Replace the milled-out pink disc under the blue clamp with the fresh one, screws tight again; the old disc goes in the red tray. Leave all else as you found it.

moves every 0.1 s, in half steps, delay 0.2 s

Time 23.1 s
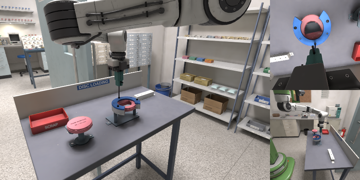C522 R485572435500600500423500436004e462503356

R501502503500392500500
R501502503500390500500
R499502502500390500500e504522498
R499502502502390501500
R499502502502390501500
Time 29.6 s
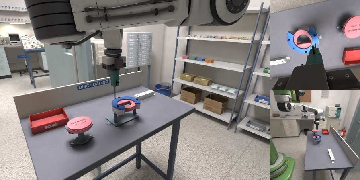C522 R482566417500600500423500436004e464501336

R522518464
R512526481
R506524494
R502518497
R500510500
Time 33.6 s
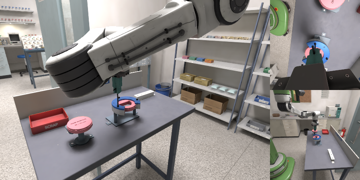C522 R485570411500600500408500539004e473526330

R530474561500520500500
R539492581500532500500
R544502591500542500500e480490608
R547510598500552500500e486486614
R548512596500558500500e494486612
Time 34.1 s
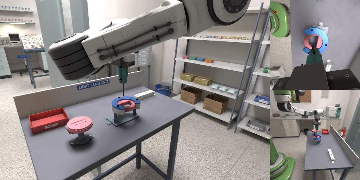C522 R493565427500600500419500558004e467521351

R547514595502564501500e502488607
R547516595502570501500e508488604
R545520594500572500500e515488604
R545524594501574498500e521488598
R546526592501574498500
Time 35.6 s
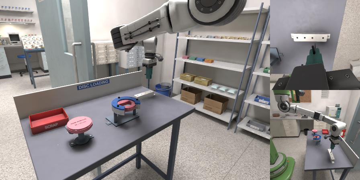C522 R530582500500600499566501575004e495514426

R504502509
hold
hold
R506514506501500503500
R511528509502500504500
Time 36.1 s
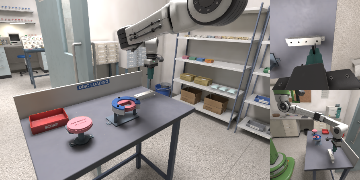C522 R531583504500600500568500573004e498515429

R510534506502500504500
R503532502
R502536501
R500538500
R500532500e507510500
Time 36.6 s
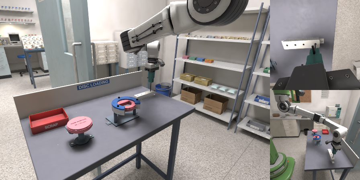C522 R533592505498600501568500573004e502519430

R500524500e504506500
R500512500e503504499
Re499502497
hold
hold
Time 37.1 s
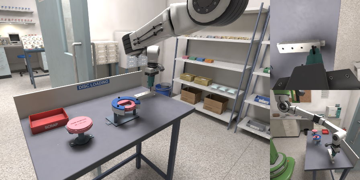C522 R533598505498600501568501573004e503521430

hold
hold
R498500499500500500518
hold
hold
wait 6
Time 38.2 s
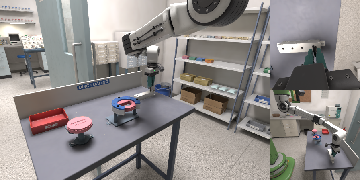C522 R532598505498600501568500573021e503521430

hold
R503498499
Re503512495
Re505522492
R500494500
R500472500e495500497
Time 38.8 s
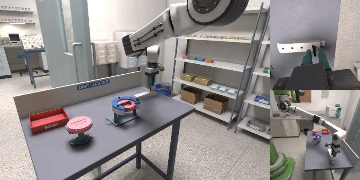C522 R533597505498600502568500573022e504523429

R498448496
R494436487500504500500
R492440471500516500500
R483460447500544500500
R477478427500572500500e436492444
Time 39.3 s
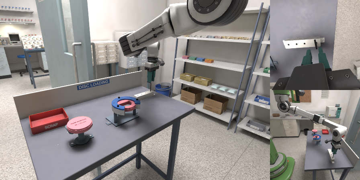C522 R532587503498600502570500571022e500521428

R473490422498592499500e438492440
R477494424497602501500e444490442
R480496431497604501500e453490447
R481496436497604501500e459486453
R480496441497604501500e462482455
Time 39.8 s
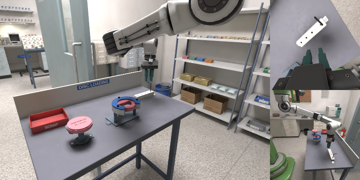C522 R526582483499600503600501496022e483518411

R482496442498606499500e465480457
R483496444498606499500e468480457
R483496444497604501500e472480459
R482496446499604502500e473476460
R483496444499606502500e473474460
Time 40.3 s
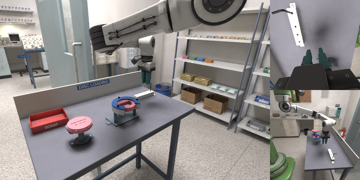C522 R521581468501600501554500416022e474513400

R481496443499606502500e474472458
R481494443500604500500e475472454
R480494441500604500500e478470453
R481496436499604502500e479470451
R477496431499604502500e478466444
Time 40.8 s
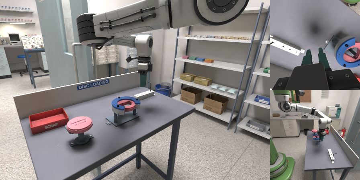C522 R515580453501600500462501407022e467506388

R476494426500602500500
R475494423500592500500
R476500429500574500500e487488426
R483522447500546500500e494508445
R491540469498522499500e500524469
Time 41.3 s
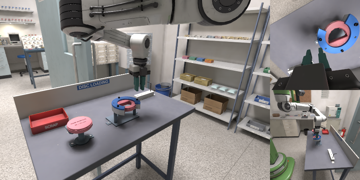C522 R509579434500600500406500467022e462498370

R497546486
R498542496
R499524502
hold
hold
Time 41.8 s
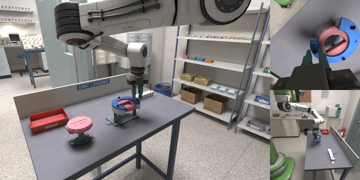C522 R508589430500600500403500477022e462504366

hold
hold
R501500498502500501478
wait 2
R500498500
hold
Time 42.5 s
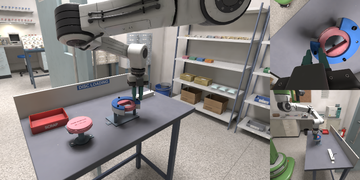C522 R508589430500600500403500476017e462504366

hold
R500498500500490500500
R500498500500452500500
R500498500500412500500
R500498500500392500500
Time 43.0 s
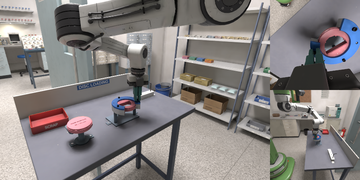C522 R508589430500600500405500470008e462505366

R500498500500390500500
R500498500500390500500
R500498500500388500500e511540483
R500498500500388500500
R500498500500388500500
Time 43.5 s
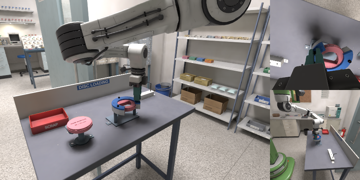C522 R508589430500600500471500404008e464515361

R500498500500390500500
R500498500500390500500
R500498500502388501500
R498498499502388501500
R498498499500390500500e528550485
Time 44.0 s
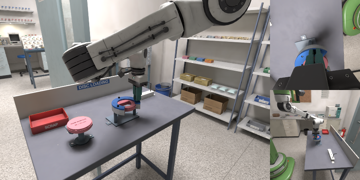C522 R508589430500600500574500432008e471531356

R498498499500390500500
R501498498500388500500e516526493
R501498498500388500500e501502498
R501498498500390500500e497496501
R501498498500390500500e500500500
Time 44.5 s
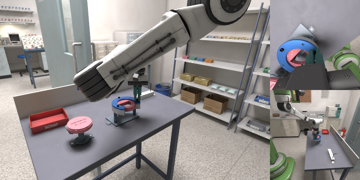C522 R508589430500600500596500527008e476540354

R501498498500390500500e497498501
R501498498500390500500e494494501
R501498498500390500500e497496501
R501498498500390500500e500498500
R501498498501390498500e498496499
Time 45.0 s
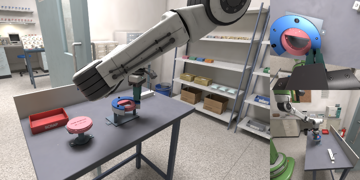C522 R508589430499600500528500596008e476540354

R500498500501388498500e496494500
R500498500500388500500e506508499
R500498500500400500510
R500498500500440500507e517522496
R500498500500478500500
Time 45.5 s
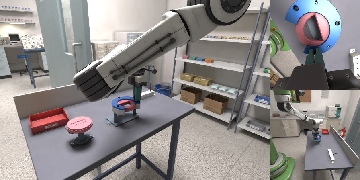C522 R508589430500600500442500581008e476540354

hold
hold
hold
R502500501500510500500
R503500499500550500500
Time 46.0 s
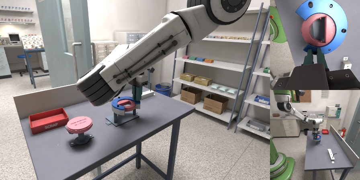C522 R507589430500600500428500570015e478543354

R501500498500588500500e468454506
R500498500500606500500
R500498500500610500500
R500500500500610500500e469444511
R500500500500610500500
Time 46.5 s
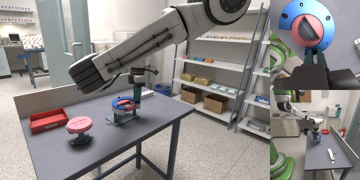C522 R508589430500600500493500600015e472533356

R500498500500610500500
R500498500500610500500e479448515
R500500500500610500500
R500500500498610499500
R501498498498610499500e486452519
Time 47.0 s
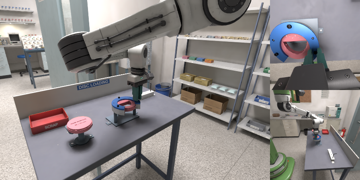C522 R508589430499600500581500559015e465519360

R503498499500610500500
R500500500500610500500
R500500500500610500500e492456521
R500498500500610500500
R500498500500610500500
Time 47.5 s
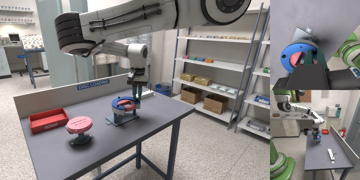C522 R508589430500600500593500463015e462507365

R500500500500610500500
R500500500500610500500e497462520
R500498500500610500500e499472516
R500498500500610500500e501494506
R501500498500610500500
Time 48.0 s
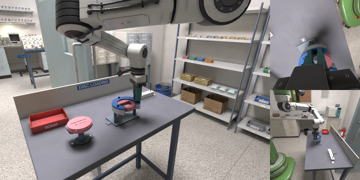C522 R508589430500600500518500402015e461498369

R500500500500610500500e500508496
R500500500500610500500
R500500500500610500500e500508496
R500498500500610500500e502502501
R501500498500600500500
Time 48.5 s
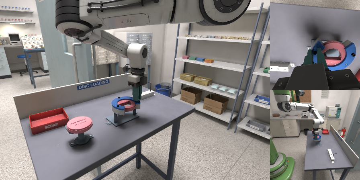C522 R507589430500600500427500432015e461498369

R500498500500562500500
R502498501500522500500
hold
R500500500
R500500500500500500485
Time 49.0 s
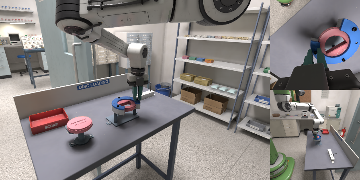C522 R508589430500600500404500473015e461497370

hold
hold
hold
hold
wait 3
R501500498500490500500
